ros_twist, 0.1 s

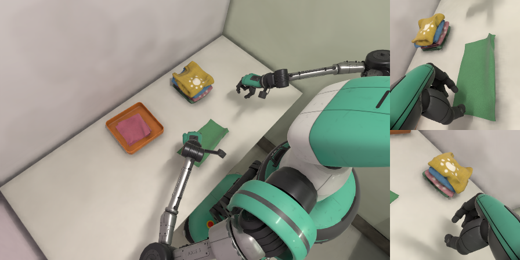R 391 -288 130, 4 0 -100, 99 10 4, 13, tips 15 27 125, 15 67 125, 6 43 74, -10 40 66, -21 39 60. L 362 67 91, -3 1 -100, -63 77 3, 14, tips 15 -27 125, 15 -67 125, 7 -43 74, -10 -40 66, -21 -39 60. Base. Camera 158 403 992, 26 -39 -88, -72 -69 10

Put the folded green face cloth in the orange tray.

right_twist: {linear: {x: 0.008, y: -0.038, z: 0.010}, angular: {x: -0.05, y: -0.04, z: -0.07}}
right_gripper: {position: 0.014}
right_thumb: {thumb_x: 0.000, thumb_y: 0.000, thumb_z: 0.000}
right_index: {index_x: 0.000, index_y: 0.000, index_z: 0.000}
right_middle: {middle_x: 0.000, middle_y: 0.000, middle_z: 0.000}
right_ring: {ring_x: 0.000, ring_y: 0.000, ring_z: 0.000}
right_little: {little_x: 0.000, little_y: 0.000, little_z: 0.000}
left_twist: {linear: {x: 0.005, y: -0.016, z: 0.002}, angular: {x: 0.01, y: 0.05, z: -0.20}}
left_gripper: {position: 0.014}
left_thumb: {thumb_x: 0.000, thumb_y: 0.000, thumb_z: 0.000}
left_index: {index_x: 0.000, index_y: 0.000, index_z: 0.000}
left_middle: {middle_x: 0.000, middle_y: 0.000, middle_z: 0.000}
left_ring: {ring_x: 0.000, ring_y: 0.000, ring_z: 0.000}
left_little: {little_x: 0.000, little_y: 0.000, little_z: 0.000}
cmd_vel: {linear: {x: 0.000, y: 0.000}, angular: {z: 0.00}}
